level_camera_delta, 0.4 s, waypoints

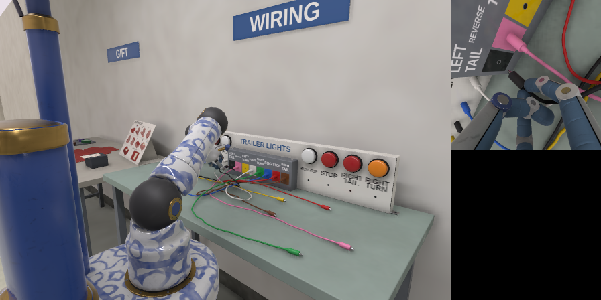R -18 370 1261, 47 75 47, -53 66 -53, 13, tips 0 26 111, 8 2 144, -9 2 144. Base. Camera 426, 0 22 98, 100 1 0

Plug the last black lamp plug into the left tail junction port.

R504499506500503500499t500500500i483499491m517498491 B500500500
